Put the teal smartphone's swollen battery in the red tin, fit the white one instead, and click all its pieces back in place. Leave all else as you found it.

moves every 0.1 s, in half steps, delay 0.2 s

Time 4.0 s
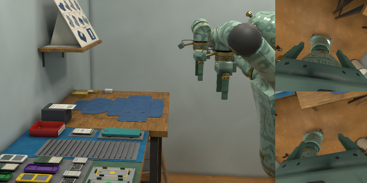C513 R572582674501600500506500600110e608550732 L579581590500600499506501600110e576523518

hold
R502498500 L502500500
B502500498
B505501495
B507502492
B509502490
B511502488
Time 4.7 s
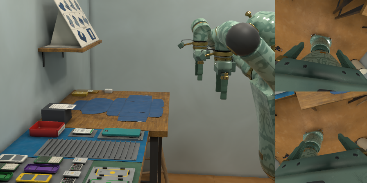C513 R572582675501600500507500600110e608550732 L578581591500600499507501600110e575523519

B513503485
B515503483
B517503482
R500500500 L500498500 B519504480
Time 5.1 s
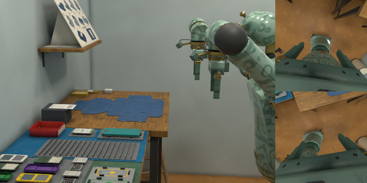C513 R570582678501600500511500599110e608550733 L573581594500600499511501599110e567523522

B520504478
B521504476
B522504475
B524505474
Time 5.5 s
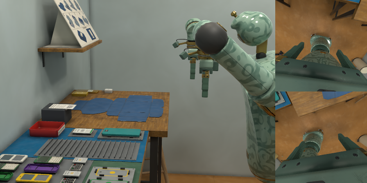C513 R566582683501600500517500599110e608550736 L564581598500600499517501599110e555523527

B525505473
B525505472
B525505472
B526505471
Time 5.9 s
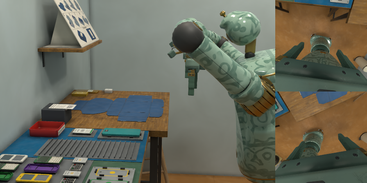C513 R562582689501600500525500597110e608550738 L553581605500600499525501597110e539523534

B526505471
B526505472
B526504472
B525504473
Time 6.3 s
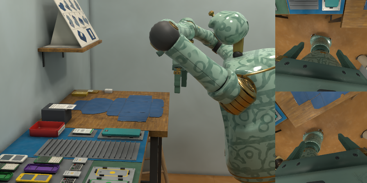C513 R559582696501600500533500594110e609550742 L543581614500600499533501594110e522523544

B524505473
B523505474
B522504476
B521504477
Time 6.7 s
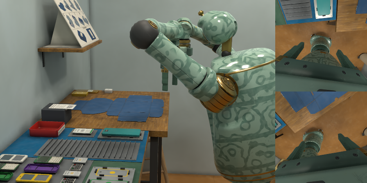C513 R556582704501600500541500591110e610550745 L534581623500600499541501591110e507523555

B519504479
B518504480
B516503483
B514503485
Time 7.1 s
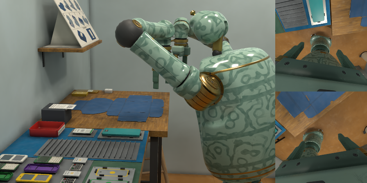C513 R555582710501600500547500588110e611550747 L526581631500600499547501588110e495523565

B512502487
B510502488
B508502491
B506501494
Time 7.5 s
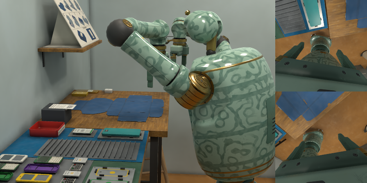C513 R554582714501600500551500586110e612550749 L522581636500600499551501586110e487523573

B503501496
hold
hold
hold
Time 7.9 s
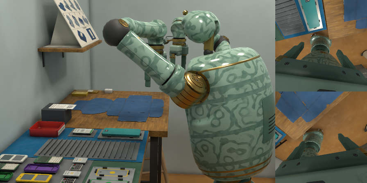C513 R553582716501600500552500585110e612550749 L520581638500600499552501585110e484523576

hold
L488512497500492500500
L473526495500484500500
L457544493500480500500
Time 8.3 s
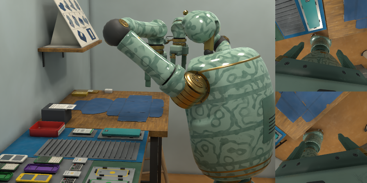C513 R554582715501600500552500585110e612550749 L520581638500600499552501586110e484523576

L445558490500480500484
L438566489502480500500
L438568489500478502500
L439568491500478502500
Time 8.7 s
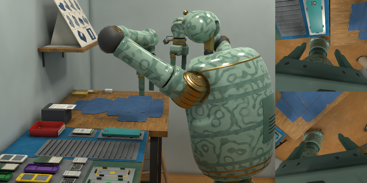C513 R554582715501600500552500585110e612550749 L510592636501600499539500592094e480529573

L439568491500480502500
L441570490502480500500
L445572490502478500500
L453568491500480502500
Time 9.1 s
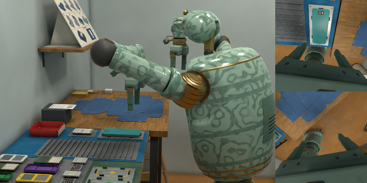C513 R554582715501600500552500585110e612550749 L497607634500600499524500597094e474539568

L461564492500484502500
L474550497500490502500
L486536498
L496518498
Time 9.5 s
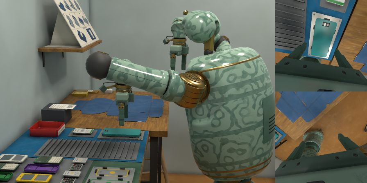C513 R554582715501600500552500585110e612550749 L487622633500600500510500599094e470549565

L500506500
L502502500
hold
hold
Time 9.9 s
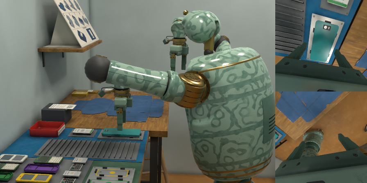C513 R554582715501600500552500585110e612550749 L486626633500600500510500600094e469552565

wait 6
L500510502500500500492
L500524504e495522507
L498532504
L498530502
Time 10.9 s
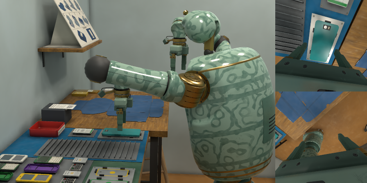C513 R554582715501600500552500585110e612550749 L486627633500600500510500600086e469553565

L500520500
L502510500
hold
hold
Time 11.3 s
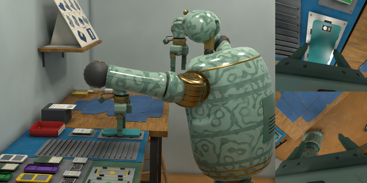C513 R554582715501600500552500585110e612550749 L486633633500600500510500600086e468558566

L500498500500500500481
hold
hold
hold
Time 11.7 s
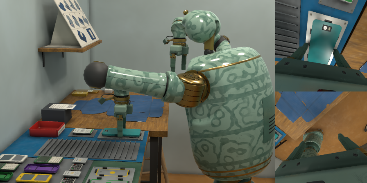C513 R554582715501600500552500585110e612550749 L486633633500600500510500600077e468558567

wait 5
L500496498
hold
hold
hold
L500494500
L500490498
L500484498
L500478498
L500470498
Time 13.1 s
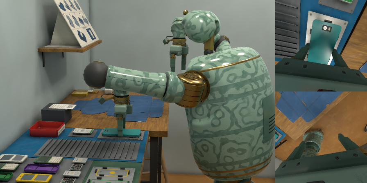C513 R553582716501600500552500585110e612550749 L486633633500600500510500600075e468558567

L500468496
L487484487
L471490473
L452492449
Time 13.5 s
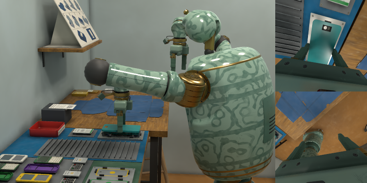C513 R554582715501600500552500585110e612550749 L485629633500600500510500600075e469555565

L436494433
L427498425
L425502426
L425502426
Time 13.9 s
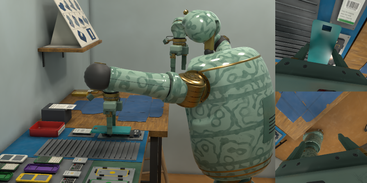C513 R554582715501600500552500585110e612550749 L476627624500600500510500600075e470557553

L425502424
L425504424
L425506426
L425508426
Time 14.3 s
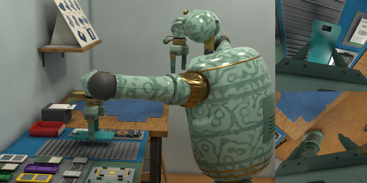C513 R554582715501600500552500585110e612550749 L458628606501600500510500599075e475561538

L430510429
L443510442
L459510458
L477508478
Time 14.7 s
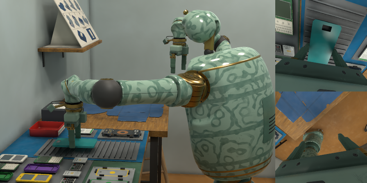C513 R554582715501600500552500585110e612550749 L442630590501600500510500600075e479565530

L491504491
L498502498
hold
hold
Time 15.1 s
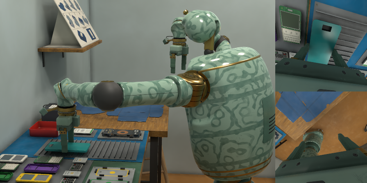C513 R554582715501600500552500585110e612550749 L438632586500600500510500599075e480566528

hold
L502506500
L502514500
L502514500
L502508500500500500510
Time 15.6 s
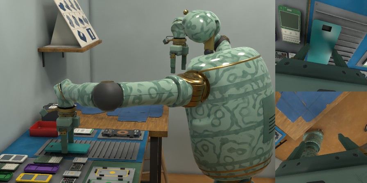C513 R554582715501600500552500585110e612550749 L438633586500600500510500599075e480567528

L502502498500500500508
hold
hold
hold
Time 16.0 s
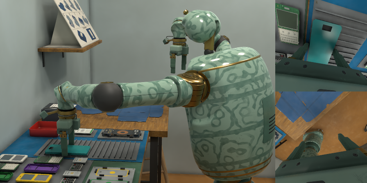C513 R554582715501600500552500585110e612550749 L438635586500600500510500600083e480567528

hold
L500488500
L502478502
L512476515
L521480530
L536484552
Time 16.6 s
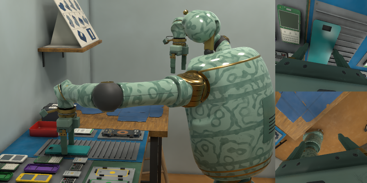C513 R554582715501600500552500585110e612550749 L438633586500600500510500599083e480567528

L550486571500500500496
L555488580e479476543
L557490582
L559494582
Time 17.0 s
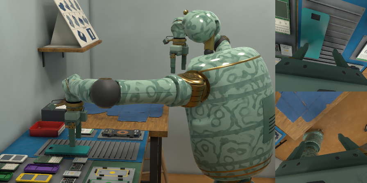C513 R554582715501600500552500585110e612550749 L445629596500600500510500600079e477565533

L559496582
L557498582502500500500
L557500580
L554504574
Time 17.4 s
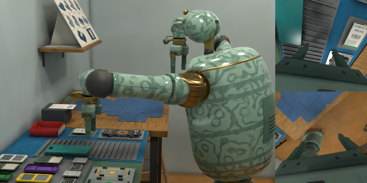C513 R554582715501600500552500585110e612550749 L458628614500600499510501600079e472560545

L548506567
L536510550
L524512532
L510508515
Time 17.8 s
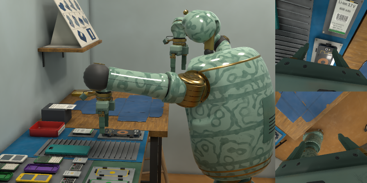C513 R554582715501600500552500585110e612550749 L469629630500600500510500600079e469558560

L502504504
hold
hold
hold
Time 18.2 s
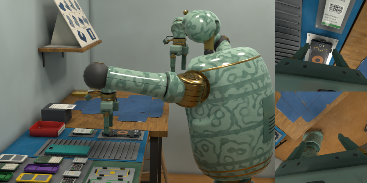C513 R554582715501600500552500585110e612550749 L472631635500600500510500600079e468558565

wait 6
L502506500
L502512500
hold
L500502500
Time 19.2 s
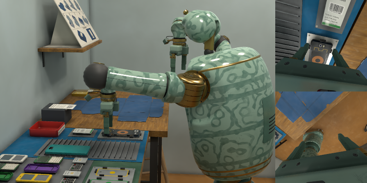C513 R554582715501600500552500585110e612550749 L472631635500600500510500600079e468559565

hold
L500500500500500500480
hold
hold
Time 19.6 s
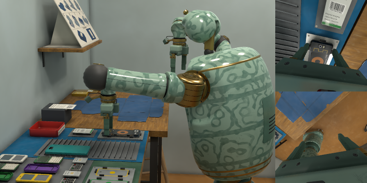C513 R554582715501600500552500585110e612550749 L472633635500600500510500600079e468560565

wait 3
L502494500
L500490500
L500484500
L500478500
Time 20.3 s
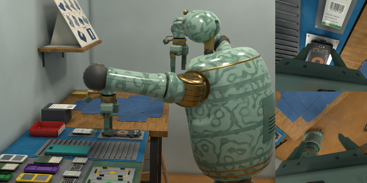C513 R554582715501600500552500585110e612550749 L472633635500600500510500600068e468560565

L502476498
L502484496
L498486482
L496488464
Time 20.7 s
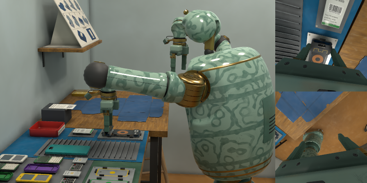C513 R554582715501600500552500585110e612550749 L472629635500600500510500600068e468558564

L493494438
L491498418
L490502409
L490506407
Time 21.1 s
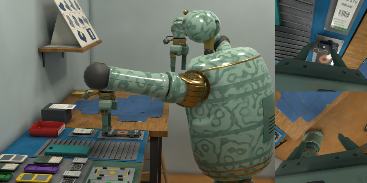C513 R554582715501600500552500585110e612550749 L470627625500600501510499600068e470557556

L490508407
L490510407
L488512407
L488516409
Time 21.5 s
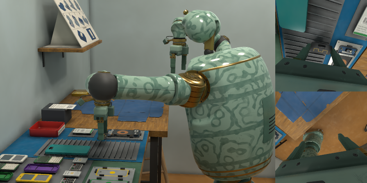C513 R554582715501600500552500585110e612550749 L468628605500600501510499600068e476561536

L491518422
L493518440
L496516466
L498512484
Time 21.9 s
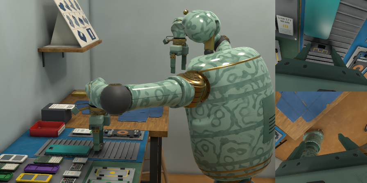C513 R554582715501600500552500585110e612550749 L466632588500600501510499600068e486567520

L500508496
L500506498500500500510
L502502500500500500508
hold
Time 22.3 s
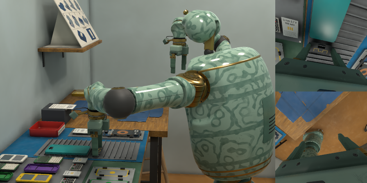C513 R554582715501600500552500585110e612550749 L465634585500600500510500600073e489569517

hold
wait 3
L500494500
L502488502
L511482513
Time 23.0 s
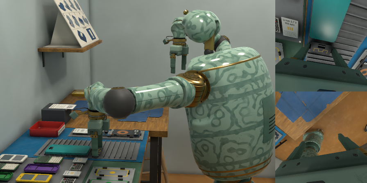C513 R554582715501600500552500585110e612550749 L465635585500600500510500600076e489569517

L523482530
L538482552
L552484569500500500503e459472551
L559486578
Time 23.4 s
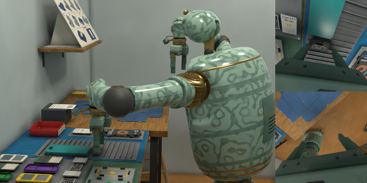C513 R554582715501600500552500585110e612550749 L467632586500600500510500600076e487568518

L561490580
L563492580
L563494580
L561496582
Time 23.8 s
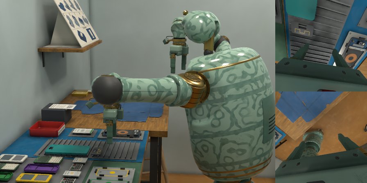C513 R554582715501600500552500585110e612550749 L479629603500600500510500600079e478562532

L561498580
L556502574
L552506567
L540510552
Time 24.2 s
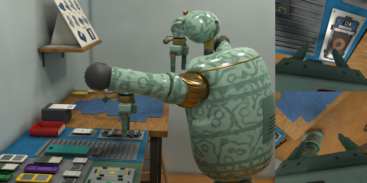C513 R554582715501600500552499585110e612550749 L492628620500600499510501600079e470556554

L524512534
L512508517
L504504504
hold
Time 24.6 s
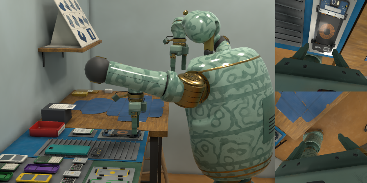C513 R554582715501600500552500585110e612550749 L501630631500600499510501600079e469554570

hold
hold
hold
hold
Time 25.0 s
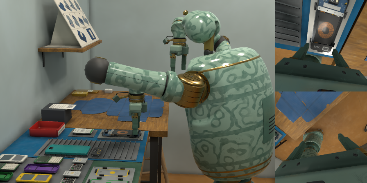C513 R554582715501600500552500585110e612551749 L501631632500600500510500600079e469555571

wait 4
L500506500
L500510500
L500508500
hold
hold
L500500500500500500480
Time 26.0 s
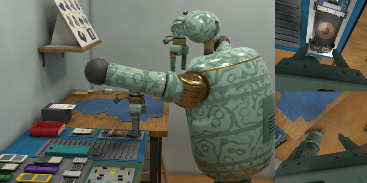C513 R554582715501600500552500585110e612551749 L501632632500600500510500600079e468556571

hold
hold
hold
hold
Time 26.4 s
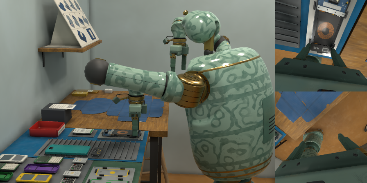C513 R554582715501600500552500585110e612551749 L501633632500600500510500600068e468556571

hold
L500494500
L500490500
L500484500
L502482498
L502484500
L500484498
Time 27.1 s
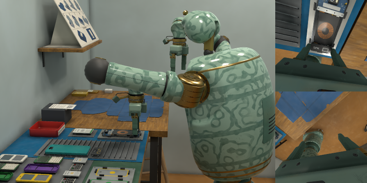C513 R554582715501600500552500585110e612550749 L501631632500600500510500600068e469555571

L492486483
L484490464
L469494441
L459498422
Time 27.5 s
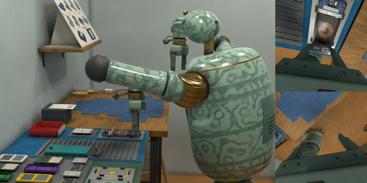C513 R554582716501600500552500585110e612551749 L500628631500600500510500600068e469553568

L456502412
L454506409
L452508409
L454510409
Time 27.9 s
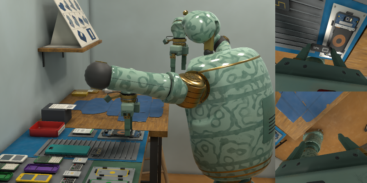C513 R554582715501600500552500585110e612551749 L492627616500600501510499600068e472556548

L454512410
L456516412
L462520426
L470520443
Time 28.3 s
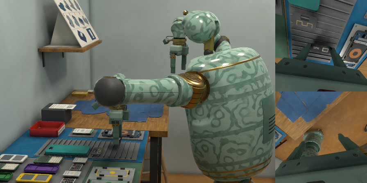C513 R554582715501600500552500585110e612551749 L482629597501600501510499600068e483564524

L482516466
L492512483
L497508494
L500506500500500500510
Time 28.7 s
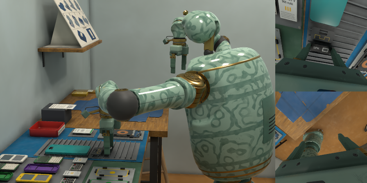C513 R554582715501600500552500585110e612551749 L476634584501600501510499600068e491570514

L500504500500500500508
hold
hold
hold
